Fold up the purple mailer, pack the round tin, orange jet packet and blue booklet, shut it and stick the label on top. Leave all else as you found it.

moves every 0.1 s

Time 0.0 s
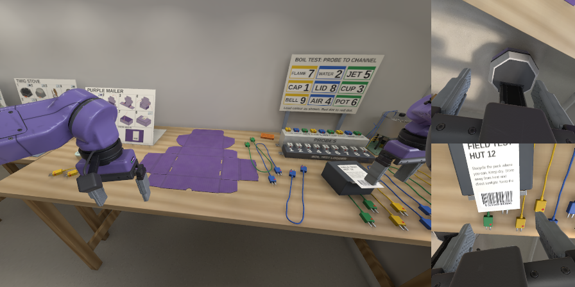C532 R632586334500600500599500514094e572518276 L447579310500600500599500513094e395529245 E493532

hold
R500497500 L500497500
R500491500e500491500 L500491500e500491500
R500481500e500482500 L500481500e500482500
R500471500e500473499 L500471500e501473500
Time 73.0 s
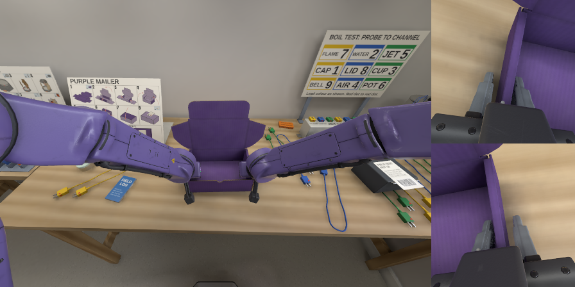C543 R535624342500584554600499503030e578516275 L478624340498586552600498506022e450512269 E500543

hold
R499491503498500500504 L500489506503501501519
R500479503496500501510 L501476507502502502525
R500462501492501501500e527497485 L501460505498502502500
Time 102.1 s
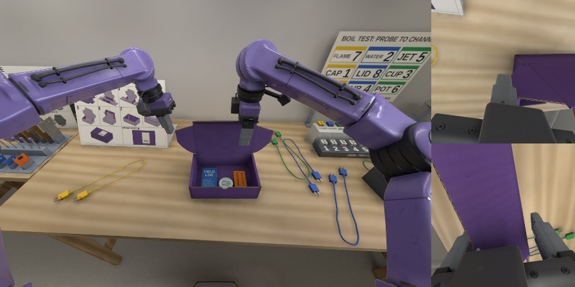C543 R527578346498600504506496600081e592547293 L463585356521598500597479487000e413532282 E500543

R562480504494518506500
R549487506495521505491
R535493508495524503500
R527496509496525502491
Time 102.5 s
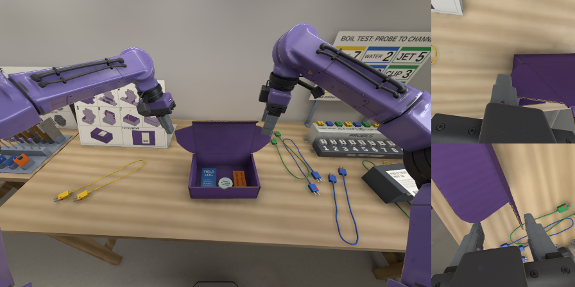C543 R544573347492600500526502597063e601545288 L463585356521598500597480487000e413532282 E500543

R523498509496526502500e506498495
R522499510496526502491
R522500510496527503500
R521501510496527503491
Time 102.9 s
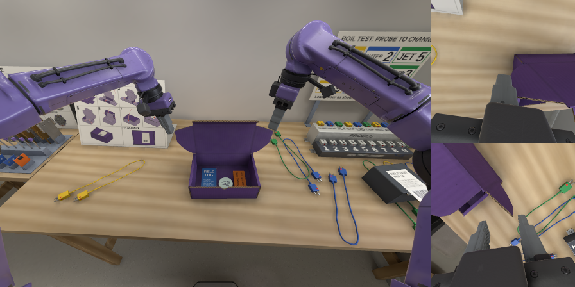C543 R551572350489599498551508586045e602544286 L463585356521598500597479487000e413532282 E500543

R520502510496527503500
R517503509497527502491
R514506509497527502500
R511509508497527502491e505503498
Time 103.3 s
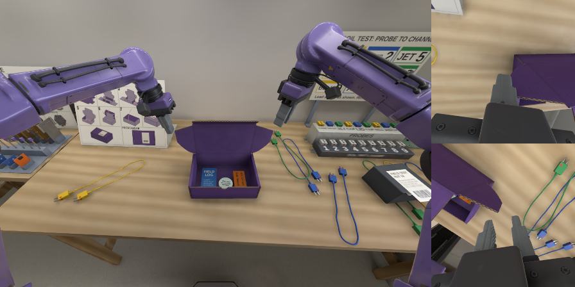C543 R556573353486599498573512568027e604544285 L463585356521598500597479487000e413532282 E500543

R508512508496527503500
R505515507496526503491
R502518506496526503500
R499521505496526502492
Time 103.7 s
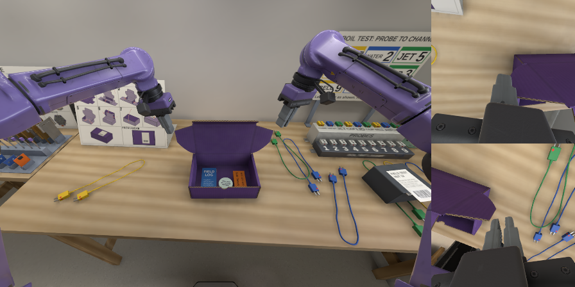C543 R558577356482598498588517544009e605545284 L463585356521598500597479487000e413532282 E500543

R498522504497527502500
R497521504497526502500e506507499
R498515503498519502500
R499509502
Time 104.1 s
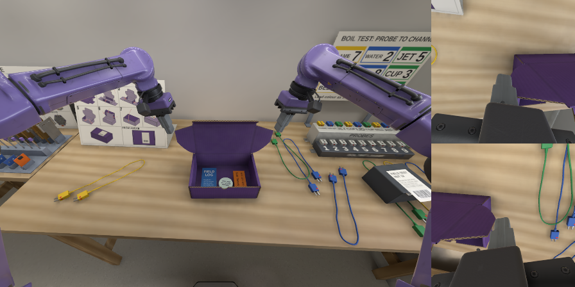C543 R558584357480598500596520519000e607546284 L463585356521598500597479487000e413532282 E500543

hold
hold
hold
R495500495 L505500496
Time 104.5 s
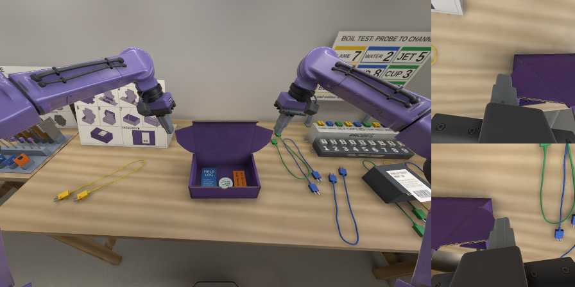C543 R558585357479598500597520515000e607547284 L463585356521598500597479487000e413532282 E500543

R490501490 L509501492
R488500485 L512501487
R489500481 L511500482
R491500477 L509500478
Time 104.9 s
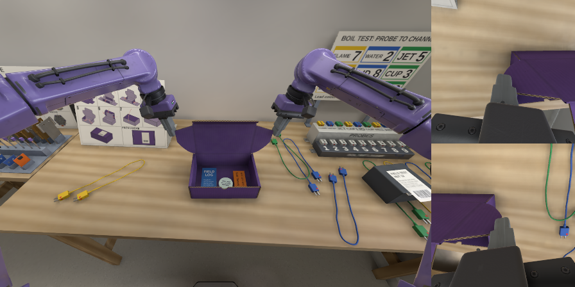C543 R554585353480598500597520515000e608546283 L466585353520598500597480487000e413530281 E500543

R492500473 L508500474
R488500470 L512500470
R482500468499501501500 L519500468
R473500471499502500500e503496495 L527500471500499500500e500491491
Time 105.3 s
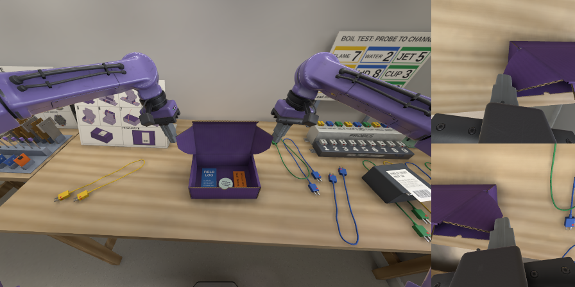C543 R551585344480598500597520514000e612545279 L469585344520598500597480487000e410527276 E500543

R468501476499504499500e496494500 L532500476499496501500e508490496
R466502483500506497500e490492505 L533501483501494503500
R467505488502508496500 L532504488502492504500
R475510489505509496500 L524510489506491504500
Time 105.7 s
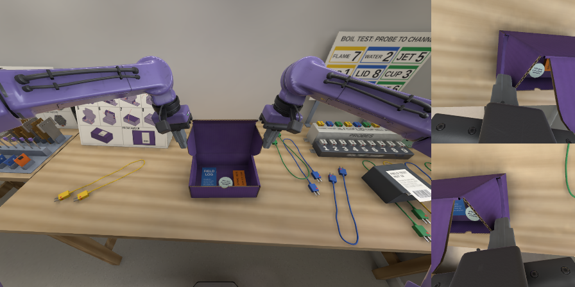C543 R542586339484599502598516508000e611543279 L479586339517599502598484493000e413524275 E500543

R484516487509509497500 L516516487508491503500
R492523482511507498500 L509524482511493502500
R497529478512504499500 L504529478511496501500
R499535475510502500500 L501536475510498500500
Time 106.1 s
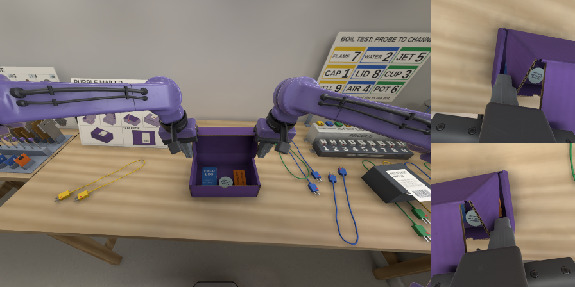C543 R539592334487598514599513503000e613543277 L482592334514598514599486498000e414520272 E500543

R500538474e521518487 L500539474e489498489
R501539474503500501500 L499540473503500499500e490502495
R501538475500499502500 L499538475500500498500
R501534481 L499534481
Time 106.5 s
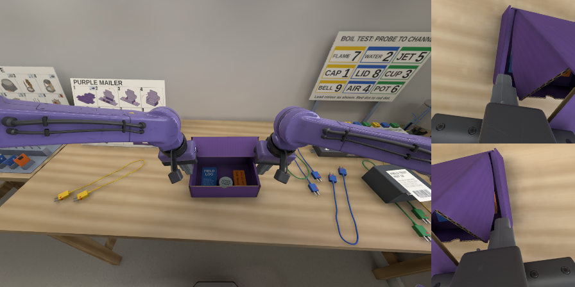C543 R539604326485597518599514503000e619548273 L482604326515597519599485498000e411520269 E500543

R501526487498498501500 L499528487
R503508493499492499500 L500519493
R507489497499485498500
R510475499500479497500 L500505499
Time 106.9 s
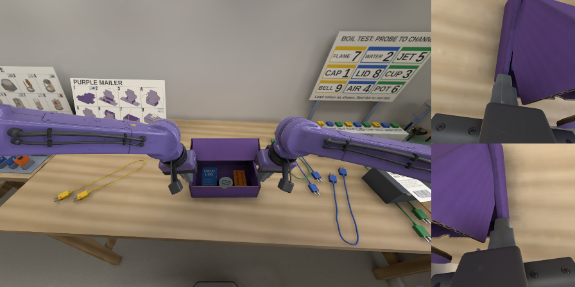C543 R541606323484598516598514512000e621550272 L482609323516597519599484498000e411521269 E500543

R511468500499475496510
R510467501499474496509e500496498
R509466502499474495508e497495501
R507465503500474495500
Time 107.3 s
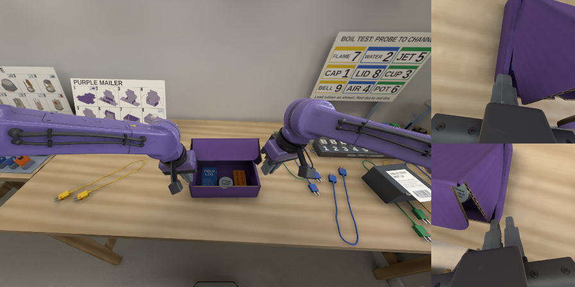C543 R544596323485598511592510537018e621549270 L482609323516597519599484498000e411521269 E500543

R506465503500474495518
R505465504500474496500
R504465504499474496511
R504465504499474496500
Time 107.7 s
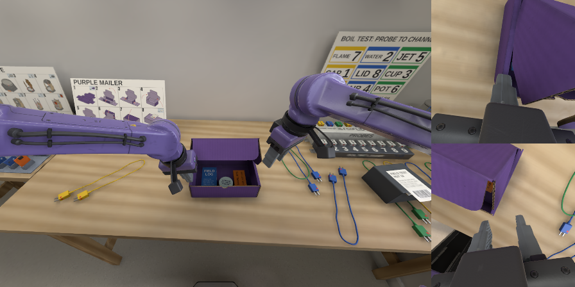C543 R545586324487599507579506561039e619546271 L482609323516597519599484498000e411521269 E500543

R503465504500474495510
R501468504500474495500
R497472504500474495510e485490511
R490477504500474495500
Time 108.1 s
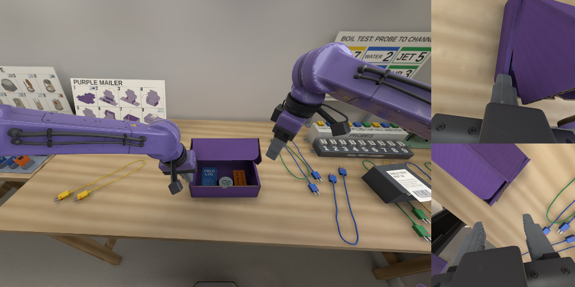C543 R545576325490599504560503580059e616542273 L482609323516597519599484498000e411521269 E500543

R484483504500474495510
R477488505499474496500
R472493505499474496511
R468497505499474496500
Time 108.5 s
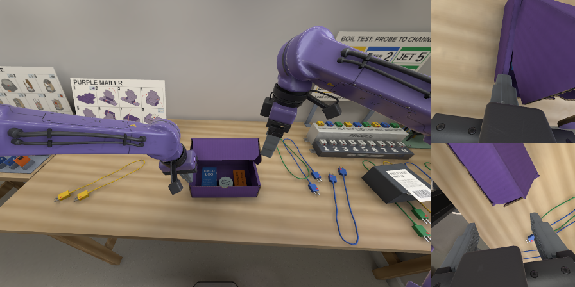C543 R539572327494600501535501594080e609539278 L482609323516597519599484498000e411521269 E500543

R465499505500474496510e469497523
R465500505500474496500e468499523
R463500505500475496500e466500522
R456502505500480497500e461498522
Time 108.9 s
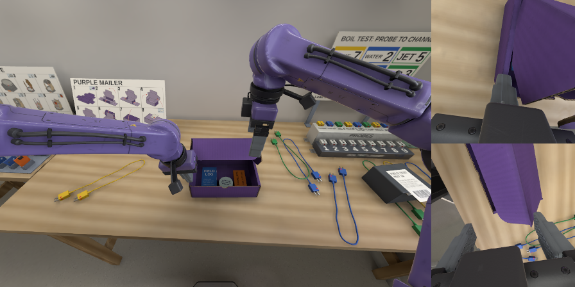C543 R528572328499600500509501600090e599538285 L482608323516597519599484498000e411521269 E500543

R449503505500486498500e457497520
R458503503e465498515
R473502502
R489501501501499500500
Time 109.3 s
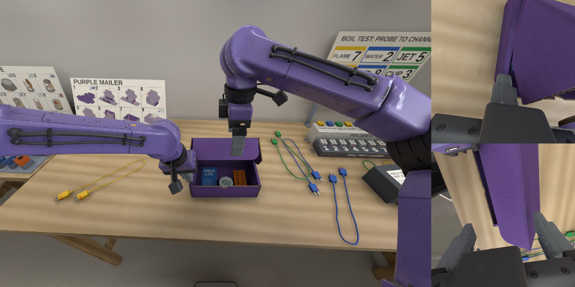C543 R516572329500600499500501600090e588537290 L482608323516597519599484498000e411520269 E500543

hold
hold
hold
R501515503499500500500
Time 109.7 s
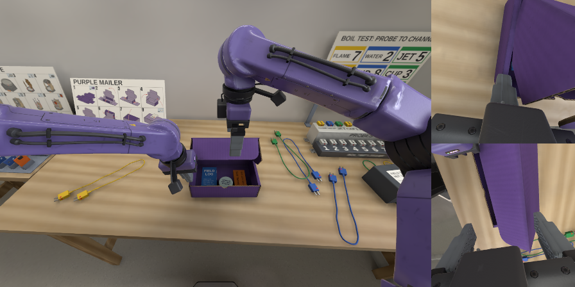C543 R515572329500600500499500600090e587537290 L482608323516597519599484498000e411521269 E500543

R501529503
R501542495
R501547486e516523506
R501552485e516527507
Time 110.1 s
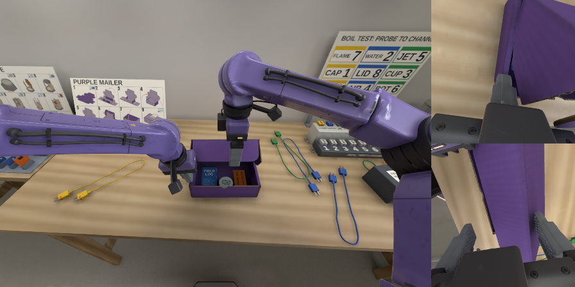C543 R516583328500600500500500600091e590542292 L482608323516597519599484498000e411521269 E500543

R500557490500500500495e513531509
R500551500506500500500
R500537507514500500489
R500526509521500500500
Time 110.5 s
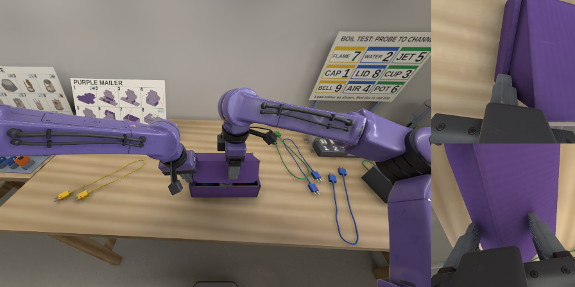C543 R516597327500600508499492600075e594549294 L482609323516597518599484498000e410521269 E500543

R500520510525500500490
R500517507526500500487e513510497
R500516503523499500494
R500515500512499500500
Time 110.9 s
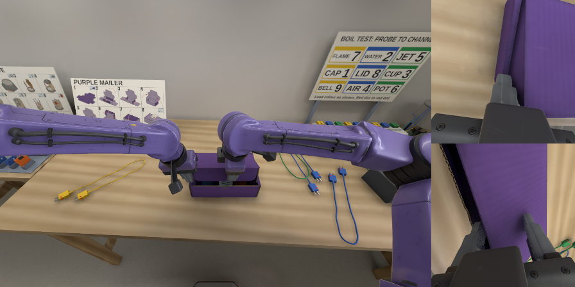C543 R516602328500594534499466594060e597552293 L482608323516597518599484498000e411521270 E500543

R500514498499500500497
R500512495487500500500
R500512493478500500508
R500512492474500500500e491507507
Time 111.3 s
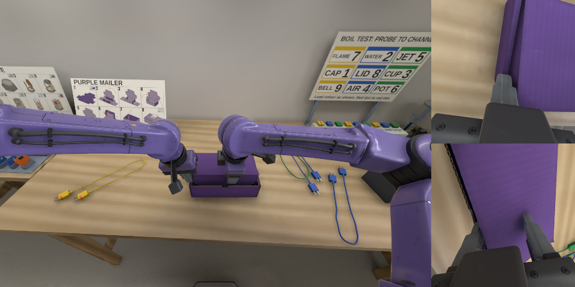C543 R516605326500597524499476597068e598553294 L482608323516597518599484498000e411521270 E500543

R500512492472500500514e490509508
R500513495473500500500
R500513497476500500500
R500512498483500500500
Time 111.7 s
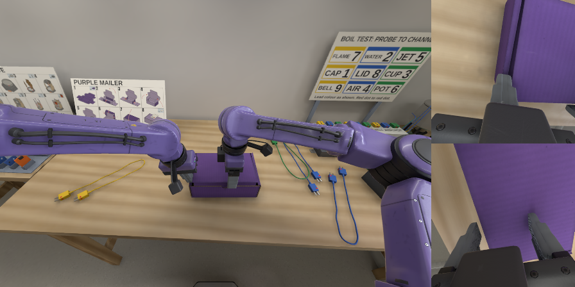C543 R516607325500600499499501600073e595555296 L482609323516597518599484498000e411521270 E500543

R500510499489500500500
hold
hold
hold
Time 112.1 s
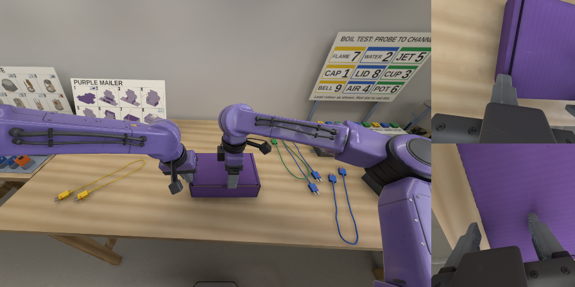C543 R516608325500600495499505600073e593556296 L482609323516597518599484498000e411521270 E500543

hold
hold
hold
hold
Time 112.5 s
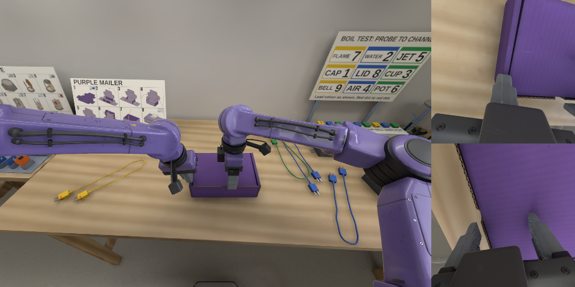C543 R516609325500600493499507600074e593556296 L482609323516597518599484498000e411521269 E500543

R507479498 L494482500
R517459496499500500496e511479488 L489462500499502501510e485498483
R535450495503500500500e527477478 L487454504500507501506e481501484
R551455494507500500496e543485470 L488460505501513501508
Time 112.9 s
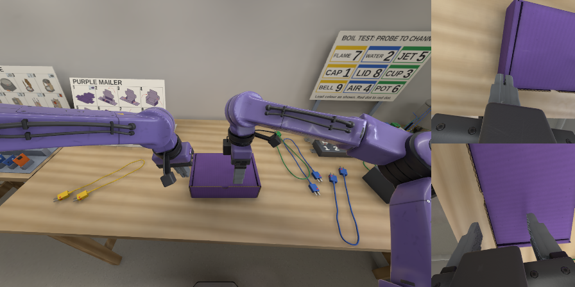C543 R521599323500600494499506600065e596552293 L479599323516597517599485495004e408520265 E500543

R566471494511500500500e555497462 L492475508501520502500
R575483496513500500496e561507455 L495487509501524503503
R579492497514500499500e562516449 L497494510501526503500
R581494497515500499495e559521443 L497496510502526503500
